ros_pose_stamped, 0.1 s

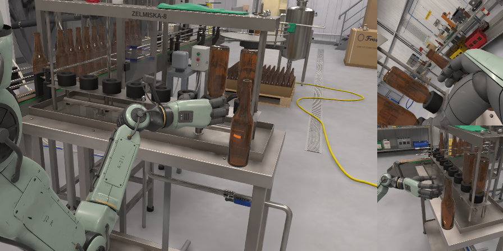R 647 459 195, 70 72 -2, 72 -70 -1, 81, tips 20 6 149, 28 106 150, 5 106 150, -16 106 145. Camera 158 -426 498, 41 84 -36, 91 -42 6
pose: {position: {x: 0.6470, y: 0.4591, z: 0.1947}, orientation: {x: -0.660, y: -0.274, z: -0.643, w: 0.276}}
gripper: {position: 0.0806}
thumb: {thumb_x: 0.0197, thumb_y: 0.0064, thumb_z: 0.1489}
index: {index_x: 0.0276, index_y: 0.1061, index_z: 0.1502}
middle: {middle_x: 0.0048, middle_y: 0.1062, middle_z: 0.1501}
ring: {ring_x: -0.0162, ring_y: 0.1063, ring_z: 0.1453}

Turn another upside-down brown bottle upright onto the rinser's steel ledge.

pose: {position: {x: 0.6680, y: 0.5040, z: 0.2127}, orientation: {x: -0.665, y: -0.254, z: -0.654, w: 0.256}}
thumb: {thumb_x: 0.0198, thumb_y: 0.0066, thumb_z: 0.1489}
index: {index_x: 0.0276, index_y: 0.1063, index_z: 0.1502}
middle: {middle_x: 0.0048, middle_y: 0.1064, middle_z: 0.1501}
ring: {ring_x: -0.0161, ring_y: 0.1057, ring_z: 0.1453}
